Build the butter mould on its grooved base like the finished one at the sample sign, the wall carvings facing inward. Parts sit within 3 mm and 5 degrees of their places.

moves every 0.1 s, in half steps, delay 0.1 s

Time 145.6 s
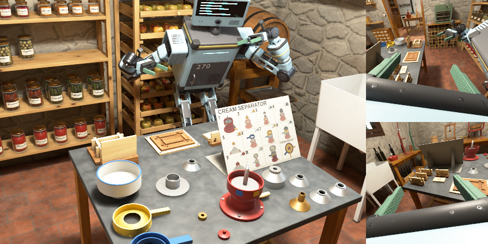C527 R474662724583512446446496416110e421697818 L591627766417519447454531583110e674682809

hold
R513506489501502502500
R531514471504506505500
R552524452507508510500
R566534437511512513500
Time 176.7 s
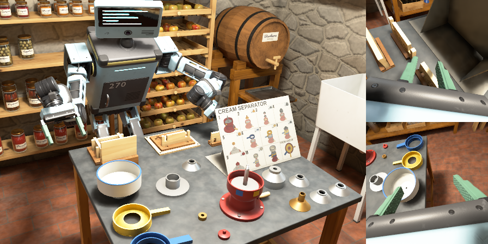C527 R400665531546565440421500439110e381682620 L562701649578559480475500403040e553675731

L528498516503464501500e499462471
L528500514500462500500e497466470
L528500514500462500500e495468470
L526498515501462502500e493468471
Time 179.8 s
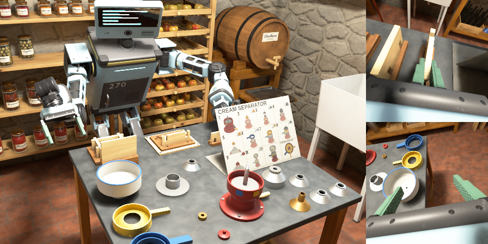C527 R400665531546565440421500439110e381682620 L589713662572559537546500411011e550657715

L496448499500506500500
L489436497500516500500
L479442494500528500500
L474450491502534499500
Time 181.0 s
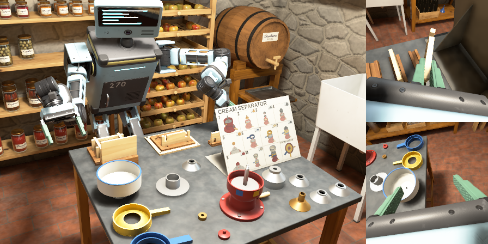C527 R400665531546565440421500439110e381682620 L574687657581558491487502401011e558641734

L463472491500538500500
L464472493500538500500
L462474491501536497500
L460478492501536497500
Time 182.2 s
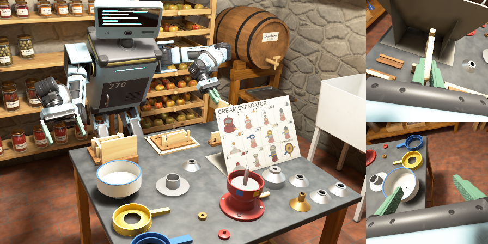C527 R400665531546565440421500439110e381682620 L547675652549558434417506444011e560638755

L449504493499536498500e500498519
L450508495499536498500
L452510494501538497500
L453514496502538499500
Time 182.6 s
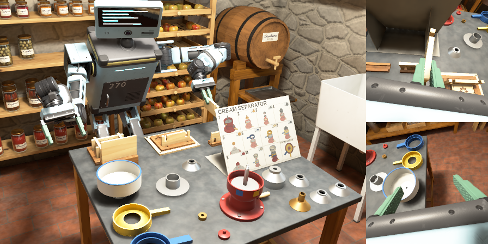C527 R400665531546565440421500439110e381682620 L536676651530557424405507469011e560639759

L455516496500538500500
L455520496497538499500
L455522497499538498500
L457522497499538498500
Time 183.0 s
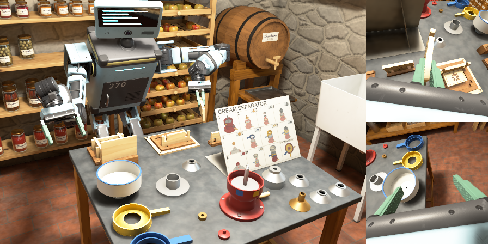C527 R400665531546565440421500439110e381682620 L526679650507557418400508497011e560641762

L457522497499536498500e500498500
L458524499499536498500e501498496
Re498498501 L458526499499538498500e499496492
L458528501498538501500e498494488
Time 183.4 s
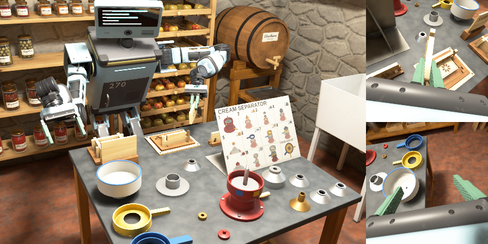C527 R400665531546565440421500439110e381682620 L516684649486557419404510524011e561642761

L458528501497538499500
L458528501499538498500
L458530501499538498500
L463530501497536499500
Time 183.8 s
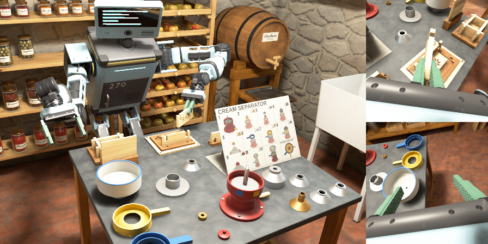C527 R400665531546565440421500439110e381682620 L507691650464557426414511550011e560640758

L463530503499536498500e502528474
L463530503499536498500
L463530503497538499500
L468526504496534499500
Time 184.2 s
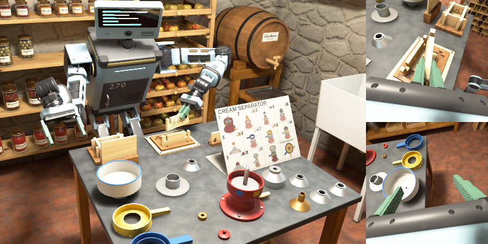C527 R400666531546565440421500439110e381683620 L499698650446558438431512571011e561645751

L470526505498530501500
L476520503498524501500
L484516501497518499500
L490510501499510498500
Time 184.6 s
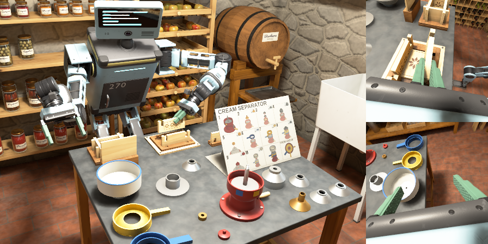C527 R400665531546565440421500439110e381682620 L493703651434557451448513585011e560653746

L498504501500504500500
L500500500
hold
hold
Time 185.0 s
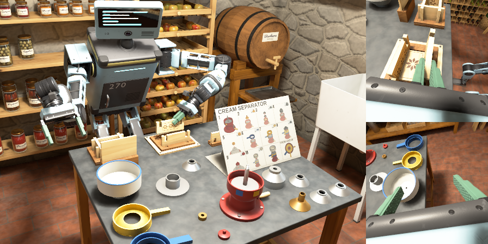C527 R400665531546565440421500439110e381682620 L492705651432557454453513587011e560654745

L496508501
L492516501
L493520498
L496518495
L499516496
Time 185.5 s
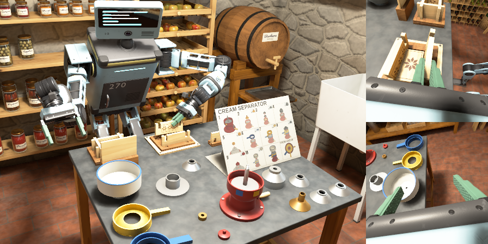C527 R400665531546565440421500439110e381682620 L490707651432557454453513587011e560655744

L501514496
L503512497
L502508499
L499504504
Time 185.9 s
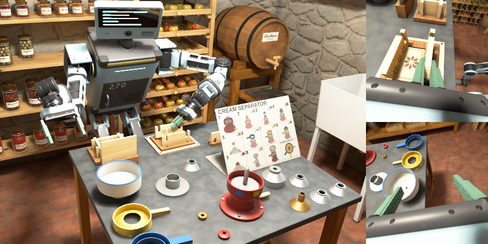C527 R400665531546565440421500439110e381682620 L490711650432557454453513587011e560657743

L500502506
L503504503505500503500
L504506499510500505500
L503504495513500506500
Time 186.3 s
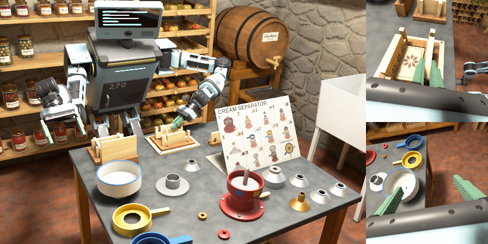C527 R400665531546565440421500439110e381682620 L491711650431557455453512587011e560658743

L500504494514500504500
L498506494513502500500
L498506494510502497500
L499504498506500498500e498484488
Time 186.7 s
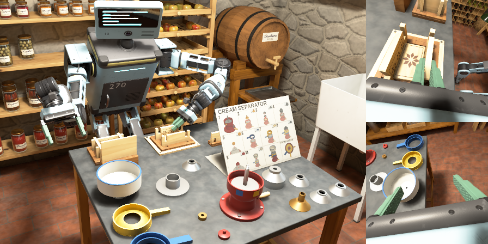C527 R400665531546565440421500439110e381682620 L491713649430559461453502588011e559658739

Le498490494
hold
hold
L500502500502500499529
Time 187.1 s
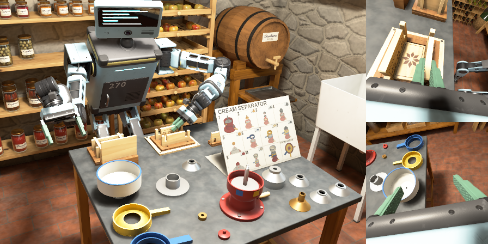C527 R400665531546565440421500439110e381682620 L491713649430561462453501588011e559656738

hold
hold
hold
hold
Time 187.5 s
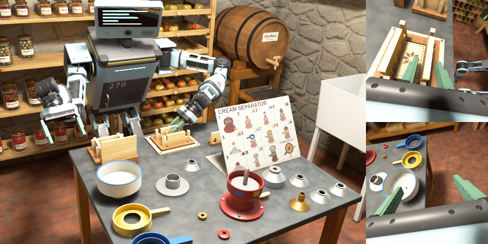C527 R400665531546565440421500439110e381682620 L491713649430561463453500588040e559656738

hold
L500474500
L504448501
L525438500
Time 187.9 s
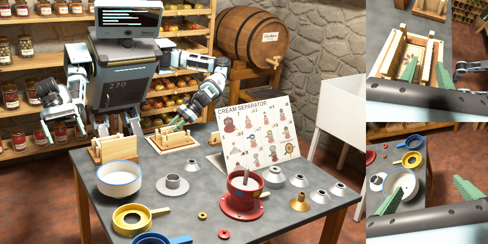C527 R400665531546565440421500439110e381682620 L491710649430561463453500588040e559655738

L551444501
L579464498498502501500
L600488498
L611500498
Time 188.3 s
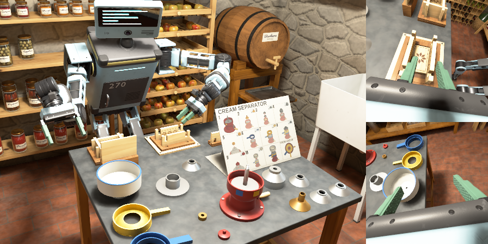C527 R400665531546565440421500439110e381682620 L501700649430561463453500588040e560652743

L611500498e501502510
L610500496e499500504
L610500496498500501500e499504490
L609500499e498506486
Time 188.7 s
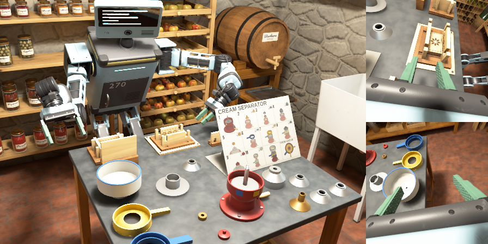C527 R400665531546565440421500439110e381682620 L528700648430561463453500588040e560653746

L608500497e495508472
L602500497e492506467
L591502496500500500500e489504459
L568502497
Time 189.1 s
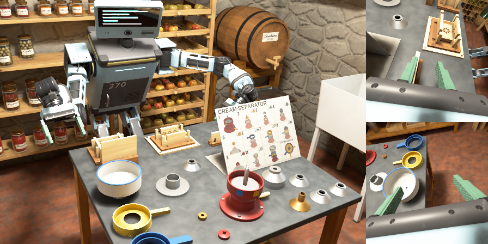C527 R400665531546565440421500439110e381682620 L551700648429560463453500588040e559655740

L546500498
L523500499
L506502498500498500500
L499502498
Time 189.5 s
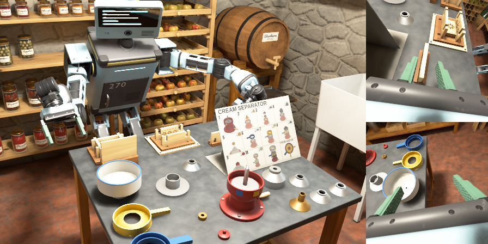C527 R400665531546565440421500439110e381682620 L560700648429560463453500588040e558655734

L500500500
L499502498
L489514491
L478530484502500499500
L470542478
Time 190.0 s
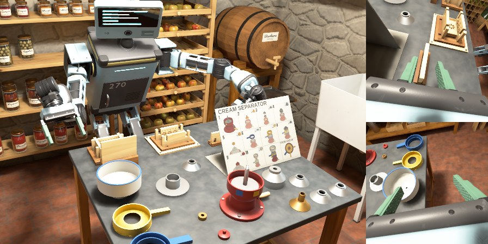C527 R400665531546565440421500439110e381682620 L559701647429560462453500588040e558656733

L467544477502500499496
L469540481
L474532485501500497494
L482522491
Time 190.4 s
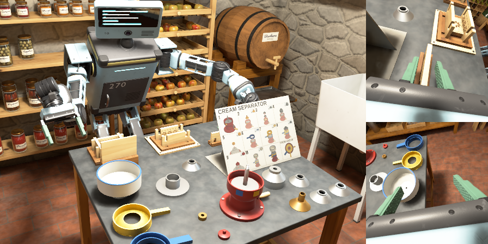C527 R400665531546565440421500439110e381682620 L552710643430561463453499588036e556660730

L490514495500500500500
hold
hold
L500500500500500500470
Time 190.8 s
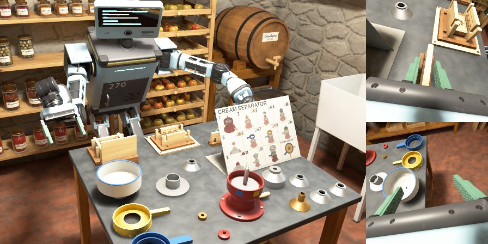C527 R400665531546565440421500439110e381682620 L550714641430561463453499588030e556661730

hold
hold
hold
hold
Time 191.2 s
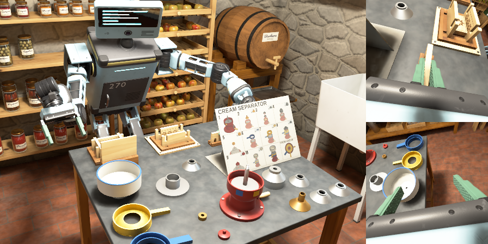C527 R400665531546565440421500439110e381682620 L550714641430561463453499588011e556661730

hold
L498474501500498500500
L496448501500496500500
L487436500500484500500e516460543
L477442499500472500500
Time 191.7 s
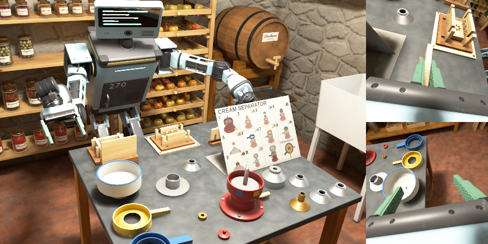C527 R400665531546565440421500439110e381682620 L549707641431561461451499587011e557659732

L471450501500466500500
L471460501501464502500
L470464499499464503500
L470470499500464500500
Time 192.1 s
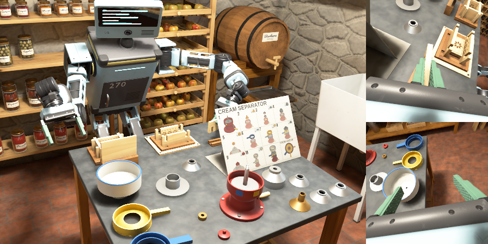C527 R400665531546565440421500439110e381682620 L543697641443561445430499571011e560652746

L469474501502462499500
L467476502502462499500
L467482502501464502500
Re502500499 L466486500501466502500e496454514
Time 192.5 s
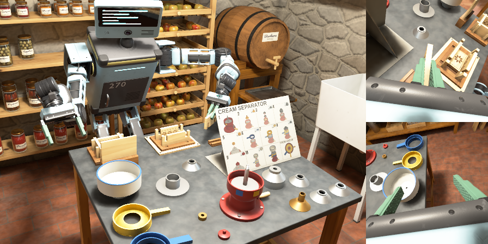C527 R400665531546565440421500439110e381682620 L536691641461561431413500549011e561646755

L471490501500470500500e494448502
L473494502500474500500e495464497
L476498503503476501500e497482499
L474500504503474501500e501504496
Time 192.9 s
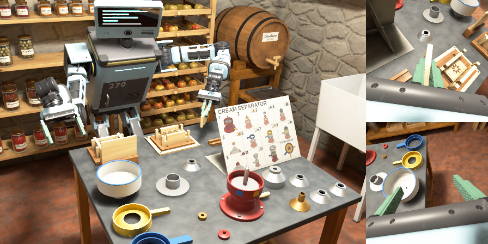C527 R400665531546565440421500439110e381682620 L530689642476561424405500530011e560637757

L471502503500472500500e505524494
L471502503500470500500e504530486
L470506503500466500500
L466508505500462500500
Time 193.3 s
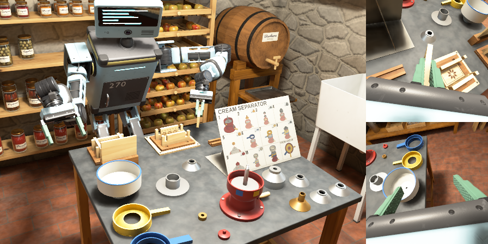C527 R400666531546565440421500439110e381682620 L523689642492561422400500510011e561641755

L462508506500460500500
L462512506500462500500
L462514506499462498500
L462514506500462500500
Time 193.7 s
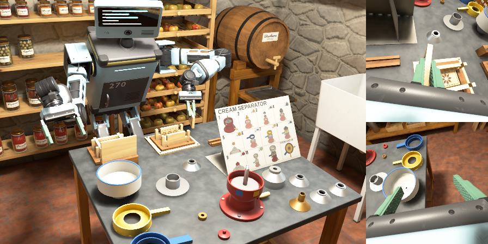C527 R400665531546565440421500439110e381682620 L515691644515561422402500481011e560644744

L464514507500464500500e476500411
L469514508500468500500e471490417
L477512505500476500500
L484508503500484500500
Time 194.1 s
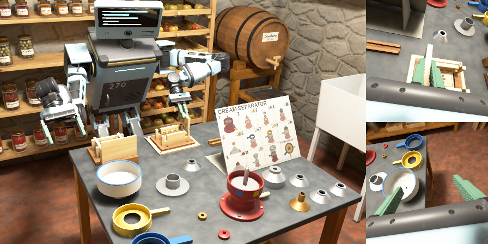C527 R400665531546565440421500439110e381682620 L507694645533560427409499458011e555645726

L492504502502492499500
hold
hold
hold
L505504490497500499500
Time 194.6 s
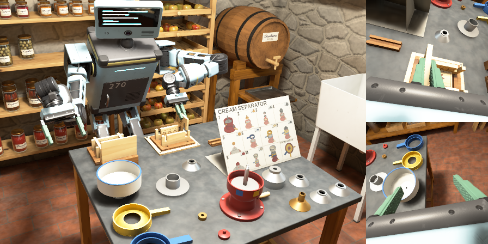C527 R400665531546565440421500439110e381682620 L506695645537561430412500453011e552645720

L508506481497500497500
L504514486
L499520496497500499500
L500524500
